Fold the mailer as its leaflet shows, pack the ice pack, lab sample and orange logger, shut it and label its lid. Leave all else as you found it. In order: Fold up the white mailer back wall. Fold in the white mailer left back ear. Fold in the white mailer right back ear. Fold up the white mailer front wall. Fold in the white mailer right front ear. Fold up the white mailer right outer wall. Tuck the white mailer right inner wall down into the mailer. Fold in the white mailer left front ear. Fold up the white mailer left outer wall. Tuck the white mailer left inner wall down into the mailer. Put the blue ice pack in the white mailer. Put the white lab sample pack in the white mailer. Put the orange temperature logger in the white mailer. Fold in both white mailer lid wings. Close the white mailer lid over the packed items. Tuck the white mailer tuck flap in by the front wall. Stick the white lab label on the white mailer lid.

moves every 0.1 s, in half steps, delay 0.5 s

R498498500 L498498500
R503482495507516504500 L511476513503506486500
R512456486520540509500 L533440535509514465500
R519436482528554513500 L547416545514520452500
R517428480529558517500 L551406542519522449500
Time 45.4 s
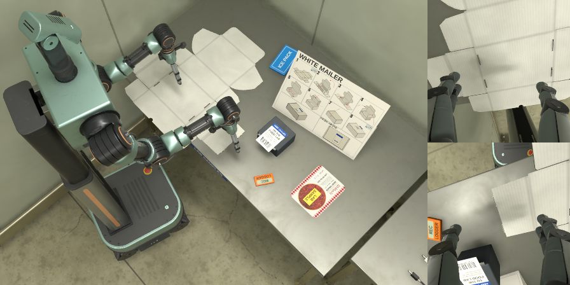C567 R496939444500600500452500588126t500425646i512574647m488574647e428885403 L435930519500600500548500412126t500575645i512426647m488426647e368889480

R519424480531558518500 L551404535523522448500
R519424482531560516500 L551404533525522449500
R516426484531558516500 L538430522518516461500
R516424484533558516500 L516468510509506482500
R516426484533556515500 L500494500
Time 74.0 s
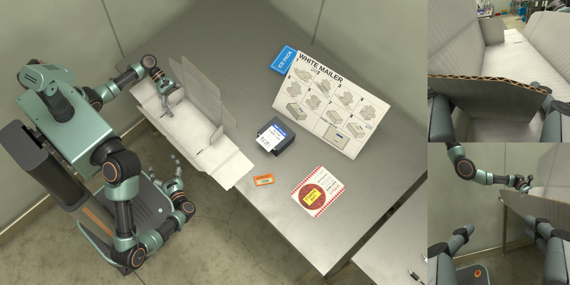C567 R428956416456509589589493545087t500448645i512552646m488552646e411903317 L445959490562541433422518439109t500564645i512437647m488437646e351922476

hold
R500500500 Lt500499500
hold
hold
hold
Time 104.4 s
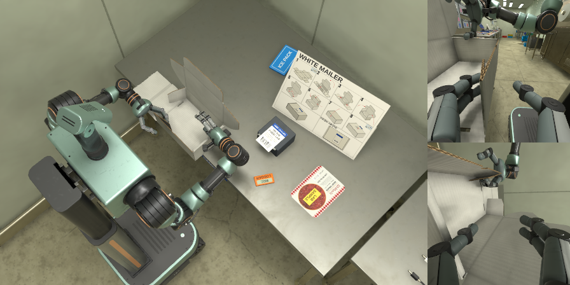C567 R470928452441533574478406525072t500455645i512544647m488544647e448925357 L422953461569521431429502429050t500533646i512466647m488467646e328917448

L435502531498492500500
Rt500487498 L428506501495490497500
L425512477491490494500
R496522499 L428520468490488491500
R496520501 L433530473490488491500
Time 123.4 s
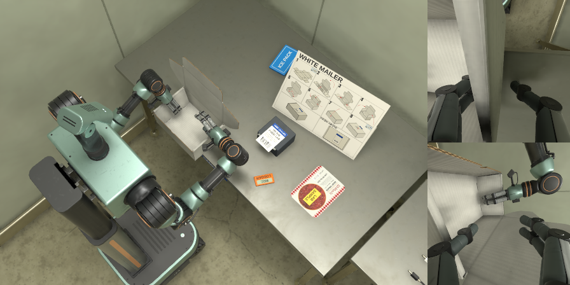C567 R470928453441533574479406525072t500455645i512544647m488544647e447925358 L434957488523597503434513574042t500529645i512469647m488470647e364926437

L489498512497502495500t500495500i500501499m500502499
L489498512495502495500t500495500i500501499m500501499
L489498512t500495500i500500499m500501499
L489498512497500497500t500495500i500500499m500500499
L489498512495500497500t500495500i500501500m500500499
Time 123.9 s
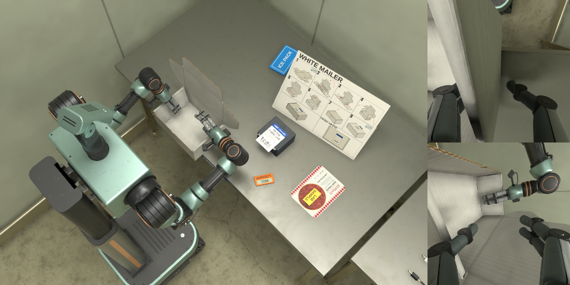C567 R470928453441533574479406525072t500455645i512544647m488544647e447925358 L433957490525597500435516574040t500521645i512463647m488465647e361926441

L489498512495502497500t500495500i500501500m500500499
L491498512497502497500t500495500i500501500m500501500
L494500509499500498500t500495500i500501500m500501500
Lt500500499
Lt500496497i500508500m500508500
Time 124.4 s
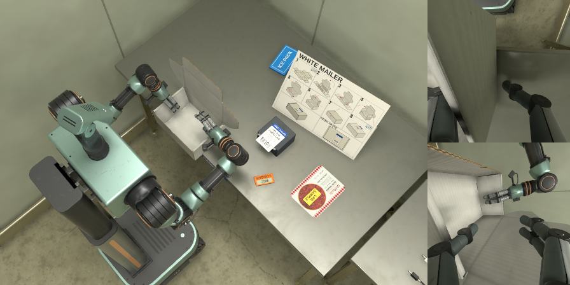C567 R470928453441533574479406525072t500455645i512544647m488544647e447925358 L431957492529596497437522574041t500514645i512455646m488456647e355925446

Lt500488493i500515500m500515500
Lt500481489i500522499m500522498
Rt500489498 Lt500484491i500522499m500522498
Li500521498m500522497
Lt500495498i500521498m500521497
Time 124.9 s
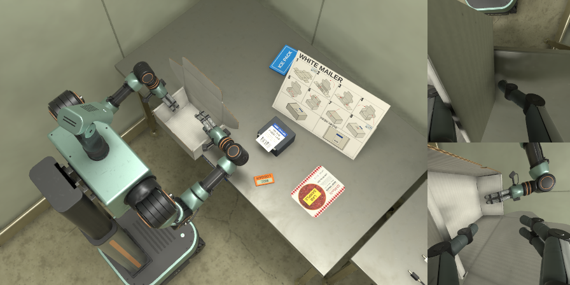C567 R470928453441533574479405525072t500455645i512544647m488544647e447925358 L430957493531595494437525574040t500507645i512449646m488451646e352924449

hold
hold
Rt500487499 Lt500494497i500520498
hold
hold
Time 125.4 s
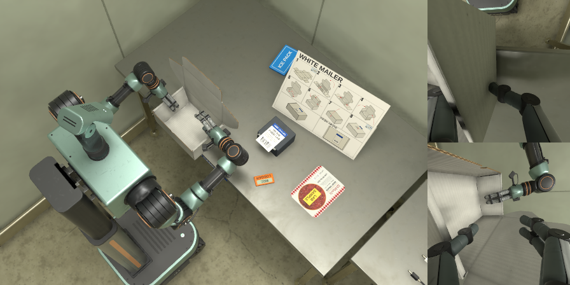C567 R470928453441532574479405525071t500456645i512544647m488544647e447925358 L430956493531595494438526574019t500492636i512455646m488456647e352924449

Rt500487499
hold
hold
hold
hold
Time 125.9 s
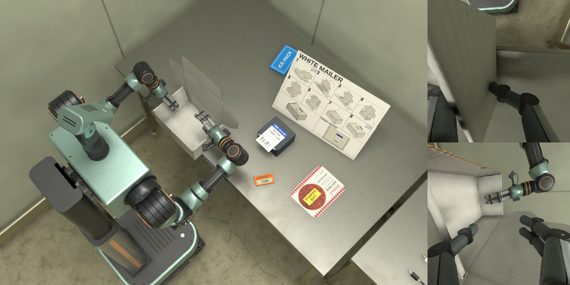C567 R470928453441532574479405524071t500455645i512544647m488544647e447925358 L430956493532595493438526574018t500492637i512456647m488457647e352924450

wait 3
Rt500489498
L495504505t500496498i500514499m500514499
L500504498503500503500t500499499i500504500m500504500
L508506492507498506500t500501500i500499500m500499500
L514506485506498508500t500502500i500497500m500497500
L520506478506498508500t500502500i500497500m500497500
L525506475507498506500i500498500m500498500
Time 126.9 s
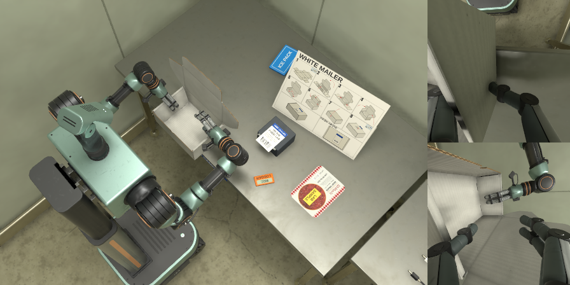C567 R470928453441532574479405524072t500455646i512544647m488544647e447925358 L430956493531595494438526574018t500491637i512456647m488457647e352924450

L525506473505500505500i500501500m500501500
Rt500491499 L525506473504500507500t500494497i500504500m500503500
Rt500492499 L525506473505498505500t500492496m500504500
L519506480t500489495i500504500
Rt500495500 Lt500487494
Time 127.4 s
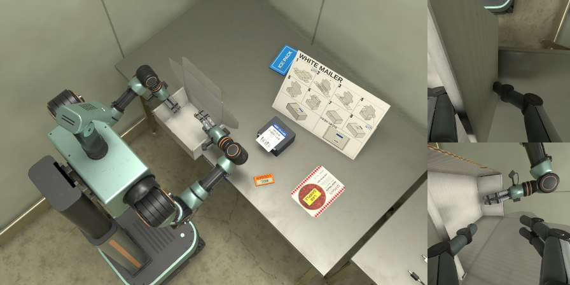C567 R470928453441533574478406525074t500453645i512544647m488544647e447925358 L432957491527596500435518574028t500499640i512453647m488455647e358925443

Rt500497500 Lt500486493i500503500
Rt500498500 Lt500485492
Rt500499500 Lt500485491
Rt500500499 Lt500484491
Rt500501500 Lt500506503i500501500m500505500
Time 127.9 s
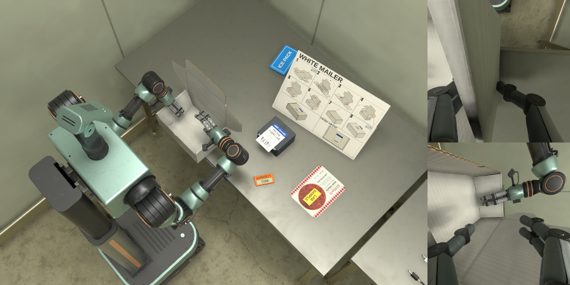C567 R470928453442534574477406526077t500450645i512544647m488544647e447925358 L435957487523597504434512574030t500503641i512455646m488457647e367926433

Rt500501500 L505502495497502497500t500509504
Rt500501500 L502500499495502497500t500505503i500502500m500502500
L495500505495502497500t500490495i500510499m500506499
L492498508495502497500t500482491i500517498m500516498
Rt500498499 L491498510495500497500t500481489i500519497m500519497
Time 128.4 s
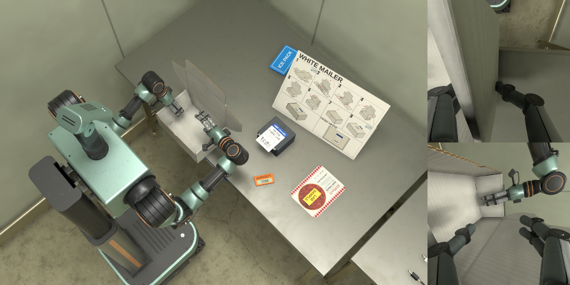C567 R470928453442535573477406527075t500451645i512544647m488544647e447925358 L435957487523597504434512574027t500501641i512456647m488457647e367926433

L491496510495500495500t500484491i500519497m500519497
L491496510497502495500t500484492i500519497m500520496
L489496512497502497500
L489496512497500497500
Rt500495500 L489498512497500497500t500487492
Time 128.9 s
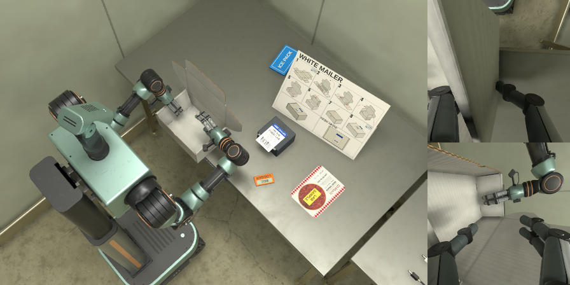C567 R471928452442534574478406526072t500455646i512544647m488544647e447925358 L435957487526597499436517574022t500501642i512462646m488463646e364926437

L489498512497502495500
Rt500492499 L489496512497502495500
Rt500491499
Rt500490499
Rt500489499
